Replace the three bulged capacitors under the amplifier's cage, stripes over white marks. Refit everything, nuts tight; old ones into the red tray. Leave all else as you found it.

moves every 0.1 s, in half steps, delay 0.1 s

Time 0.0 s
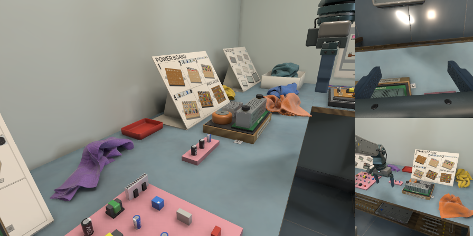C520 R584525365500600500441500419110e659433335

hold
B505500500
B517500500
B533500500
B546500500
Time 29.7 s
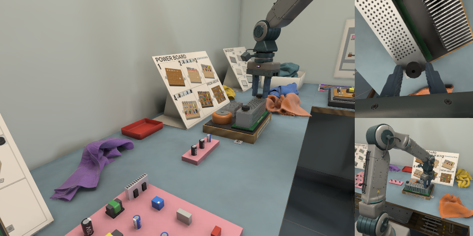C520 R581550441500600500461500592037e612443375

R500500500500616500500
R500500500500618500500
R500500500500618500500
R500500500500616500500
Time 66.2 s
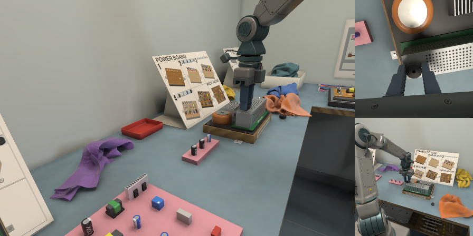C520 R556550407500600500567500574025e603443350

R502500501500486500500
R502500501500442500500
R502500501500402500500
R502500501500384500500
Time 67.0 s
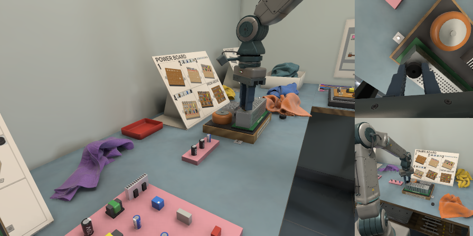C520 R556550407500600500471500596025e608441357

R502500501500382500500
R502500501502382501500
R502500501502382501500
R502500501502382501500
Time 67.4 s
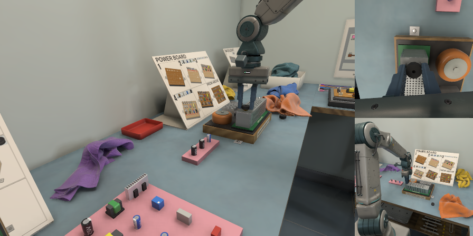C520 R556550407500600500408500539025e611440361

R502500501500384500500
R502500501500384500500
R502500501502382501500
R502500501502382501500
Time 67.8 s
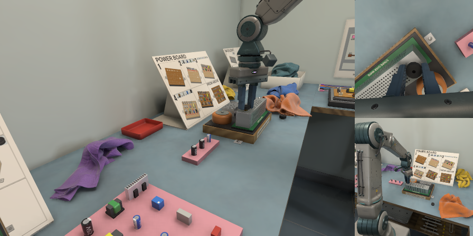C520 R556550407500600500411500455025e613440364

R502500501500382500500
R502500501500382500500
R502500501500382500500
R502500501500382500500
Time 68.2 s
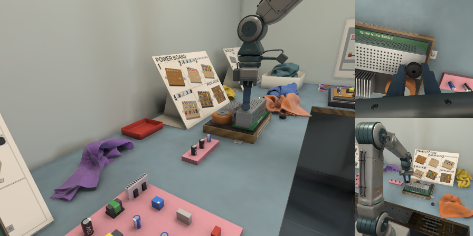C520 R556550407500600500477500403025e615439368

R502500501502382501500
R502500501502384501500
R502500501502384501500
R502500501502382501500e505500508
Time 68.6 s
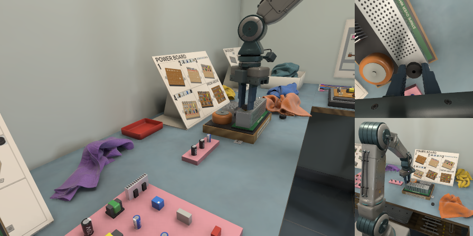C520 R556550407500600500560500420025e617439371

R502500501502382501500
R502500501502382501500
R502500501502382501500
R502498501502382501500
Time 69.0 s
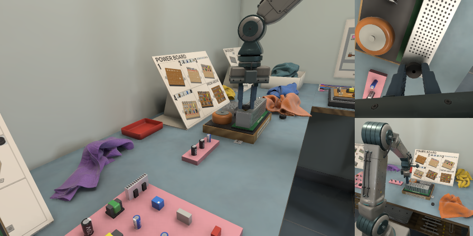C520 R556550407500600500600500494025e619439373

R502496501502388501500
R500494500500406500500
R500496500500424500500
R500496500500432500500
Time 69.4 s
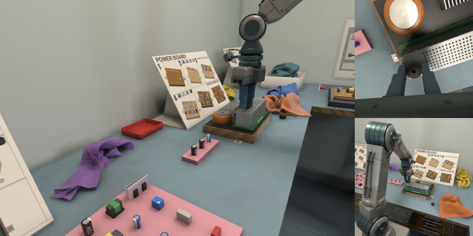C520 R556549407500600500574500567025e621440376

R500498500500454500500e511504516
R500498500500482500500
hold
hold
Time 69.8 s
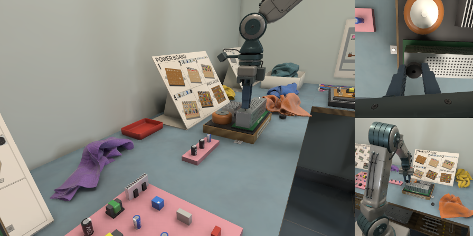C520 R556549407500600500548500588025e623440379

R500488500
R501474498e513494494
R502462485500508500500e519488484
R505460468500522500500
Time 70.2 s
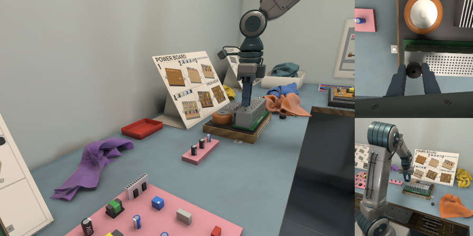C520 R556546407500600500548500588025e624439378

R508472444500548500500
R511490427498570499500
R512502423498586499500
R510508426500594500500
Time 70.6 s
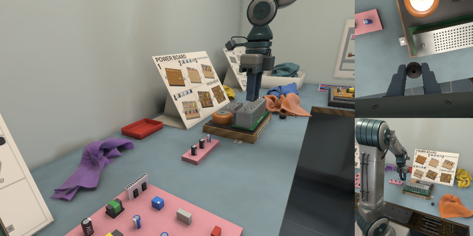C520 R558540396500600500573500568025e628436369

R509522431500596500500
R509540440498596499500
R507558458498596499500
R504570474500594500500
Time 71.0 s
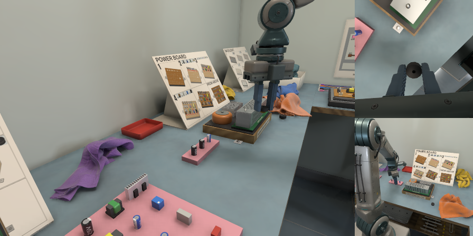C520 R560545381500600500600500504025e628435363

R503584488500584500500
R500592496499568502500
R500584500499540502500
R500566500
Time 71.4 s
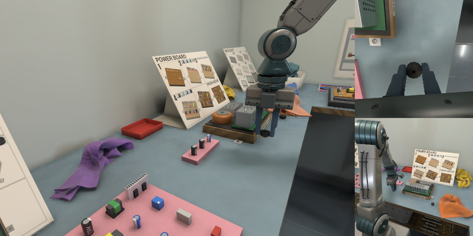C520 R560563378500600500584500446025e618438367

R502544501500502500500
R500526500
R500512500
hold
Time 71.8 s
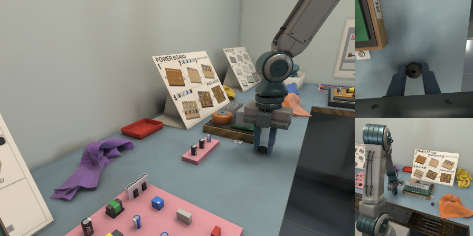C520 R560573378500600500581500441025e610442371

hold
R500500500500500500515
R500500500500500500511
hold
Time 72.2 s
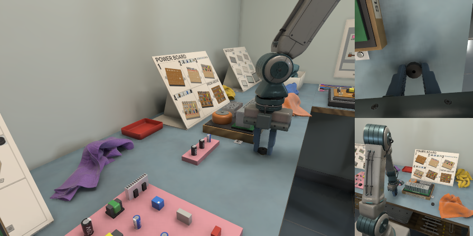C520 R560574378500600500581500441038e610443371

hold
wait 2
R500476500
R500450500
R502428501
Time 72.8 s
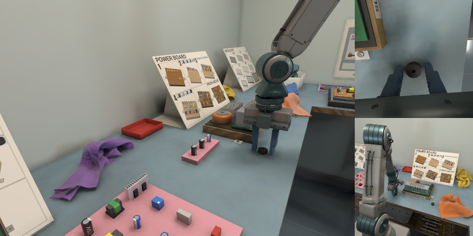C520 R560572377500600500581500441036e611442371

R499420502
R500412507
R502408515
R508418540
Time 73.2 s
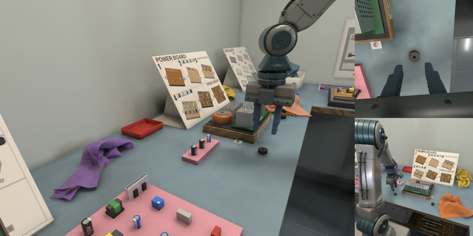C520 R560555378500600500581500441036e623436364

R512436566
R514462588
R516484601501500498530
R518498605
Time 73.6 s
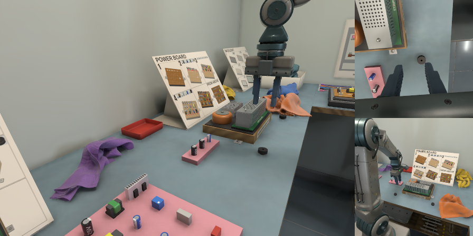C520 R563541391500600500581500441036e630434362

R518502605
R518500602
R517500595
R513500571
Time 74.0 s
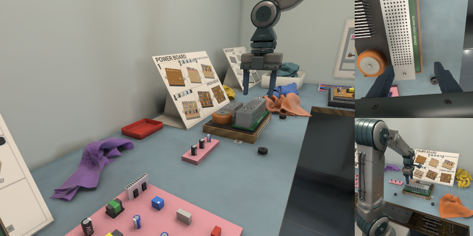C520 R566541413500600500581500441066e628436370

R508500545
R504500521
hold
R500500500
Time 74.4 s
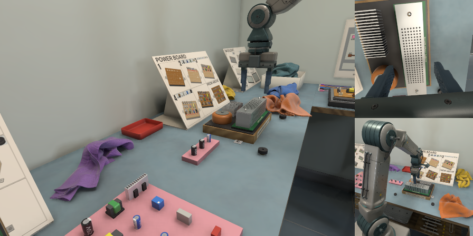C520 R569541424500600500581500441066e627438375

hold
R500502500
R498516499
R498534499
R498554499
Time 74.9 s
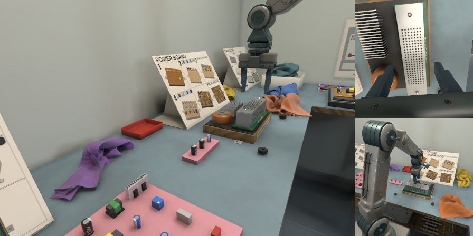C520 R569542424500600500581500441066e626438376

R501566498
R501560498
R500544500
R500522500
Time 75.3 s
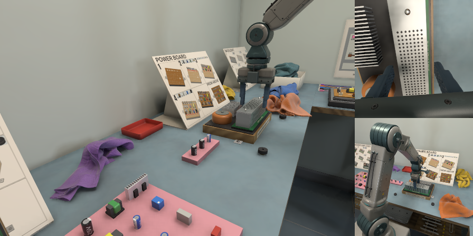C520 R568555423501600500581500441066e622441381

hold
hold
hold
R499500502499500502474
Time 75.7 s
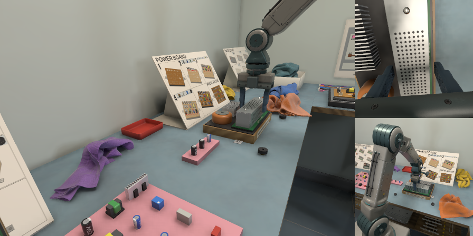C520 R568558423500600500581500441066e621442382

hold
hold
hold
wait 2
R501494498
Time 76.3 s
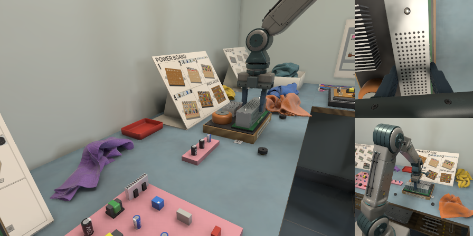C520 R568558424500600500581500441048e621442383

R501486498
R500472500
R500460500
R500444500
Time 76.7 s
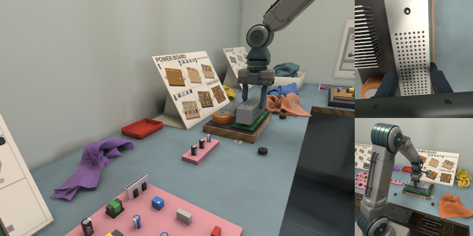C520 R568554423500600500581500441048e623441381

R503432499
R517436492
R536448482
R563472470501500498500
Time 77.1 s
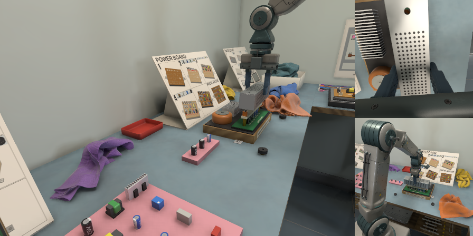C520 R571541422499600500581500441048e628437375

R582498461
R583530459
R570558465
R543584479
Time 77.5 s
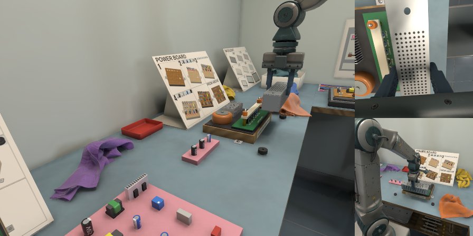C520 R587543414500600500581501441048e637433364

R520596491
R507590497
R501574498
R501548498
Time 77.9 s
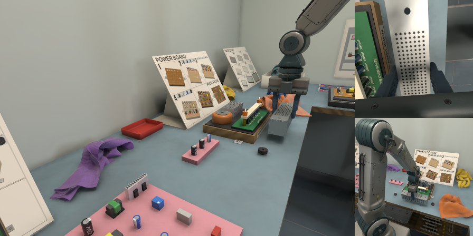C520 R591562412500600500581500441048e632436371

R500528500
R500510500
hold
hold
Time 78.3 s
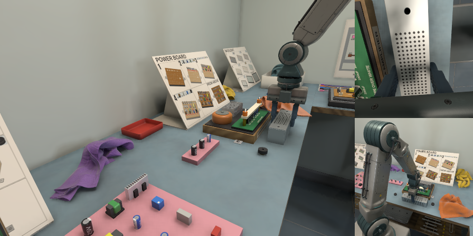C520 R591568412500600500581500441048e629438377

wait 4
R500500500500500500516
hold
hold
hold
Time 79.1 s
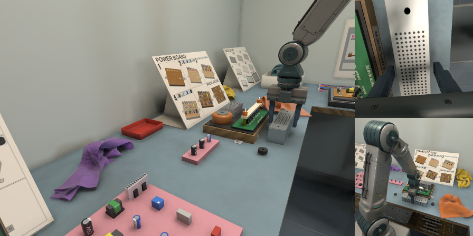C520 R591568412500600500581500441064e629438377

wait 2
R500490500
R500476500
R500456500
R498438503
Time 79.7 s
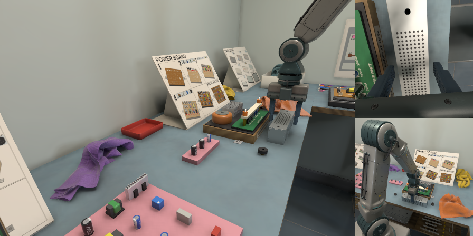C520 R591564412500600500581500441064e630437375

R494418513
R491410530
R481426559
R470452585
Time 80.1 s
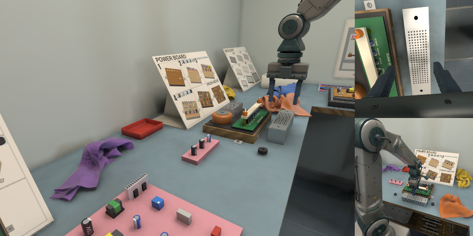C520 R589547416500600500581500441064e636434366

R465480600
R466496599500500500464
R475500576
R484500549
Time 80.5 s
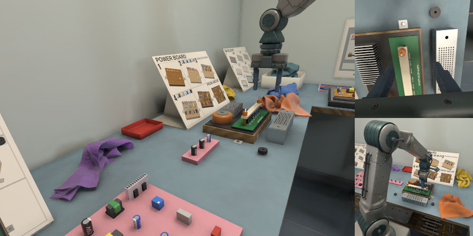C520 R582543437500600500581500441049e631438377

R493500524
hold
hold
hold
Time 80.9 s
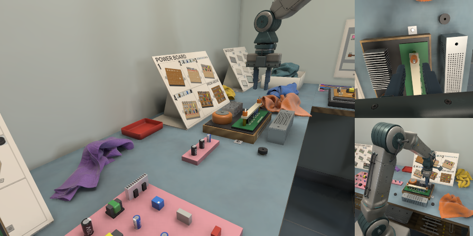C520 R581543441500600500581500441028e629440382

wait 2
R498510499
R498524499
R500544500
R500554500
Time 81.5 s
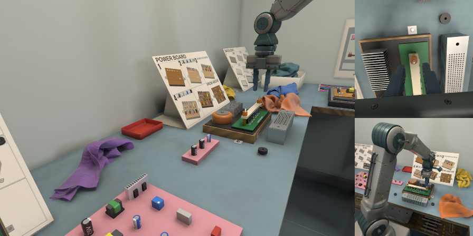C520 R581545441500600500581500441028e628440383

R500548500
R500534500
R500516500
hold
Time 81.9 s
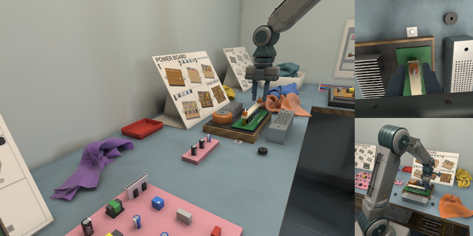C520 R581555441500600500581500441028e626443388

hold
hold
R500500500500500500482
hold
hold
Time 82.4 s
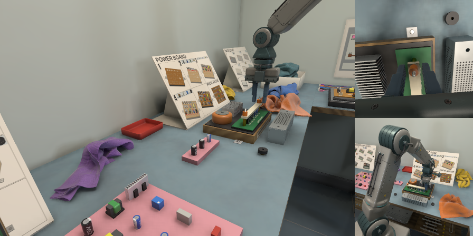C520 R581556441500600500581500441014e626443388

hold
R500498500500500500496
R500498500500500500504
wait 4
R500488500
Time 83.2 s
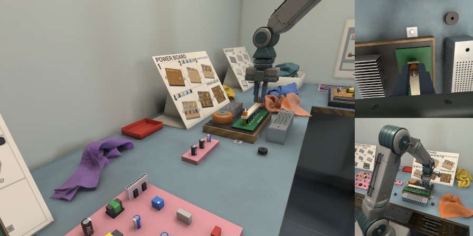C520 R581556441500600500581500441014e626443388

R500472500
R500460500
R502456501
R511454497
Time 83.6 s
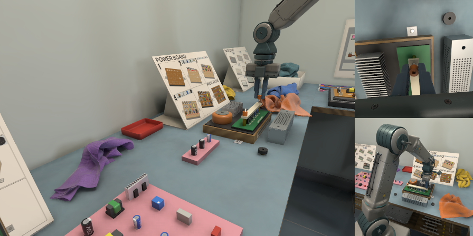C520 R581551441500600500581500441014e627441385

R529458492
R558472486
R581490482
R593498477
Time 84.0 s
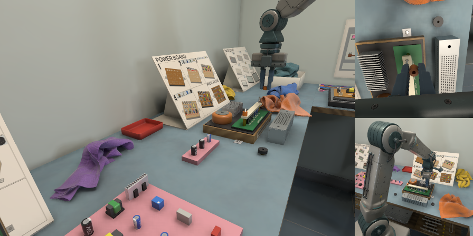C520 R587542439500600500581500441014e632438379

R596502477
R595512478
R591528478
R570554484
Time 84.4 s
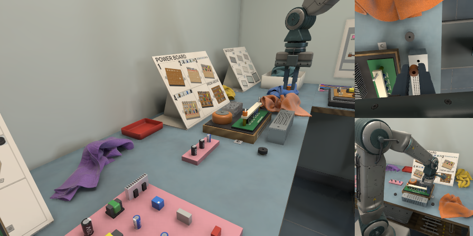C520 R607543434500600500581500441014e640434370

R548578490
R524594496
R508596498
R500582500
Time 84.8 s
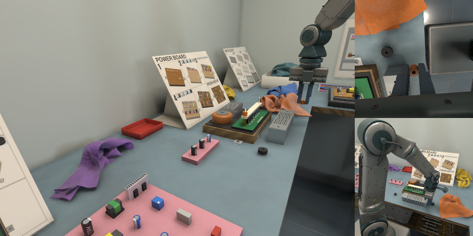C520 R619558432500600500581500441014e640436375

R498566499
R500544500
R500526500
R500512500
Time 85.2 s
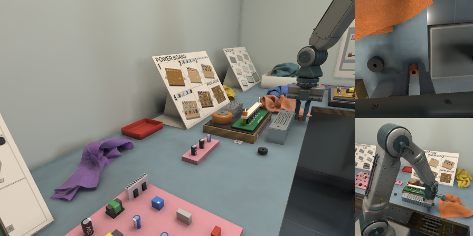C520 R619573432500600500581500441014e637441387

hold
hold
R500500500500500500515
R500500500500500500512
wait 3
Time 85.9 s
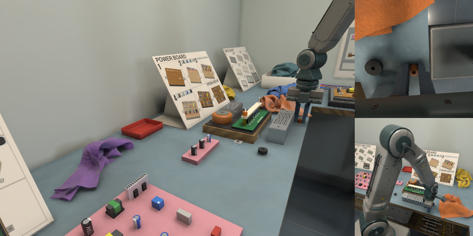C520 R619575432500600500581500441014e636441389

hold
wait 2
R500476500
R500450500
R501430498
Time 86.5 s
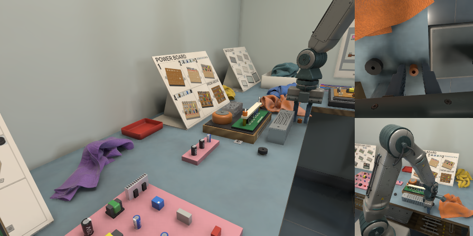C520 R619573432500600500581500441026e637440387

R498422499
R494414499
R485412493
R461422483
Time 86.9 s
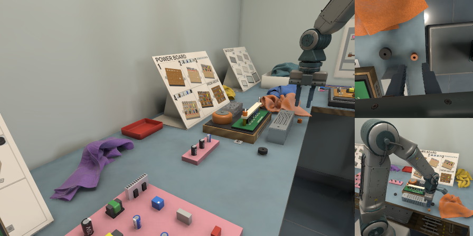C520 R618557431500600500581500441026e641435374

R436438475
R417464468
R410486464500500500503
R406498462
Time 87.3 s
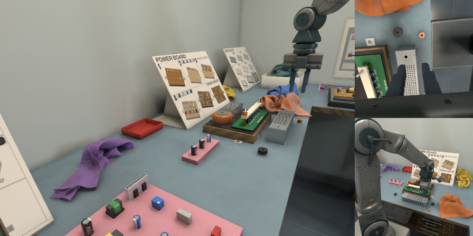C520 R606543427500600500581500441026e641433364

R406500459
R405500461
R405500461499500502500
R405500461
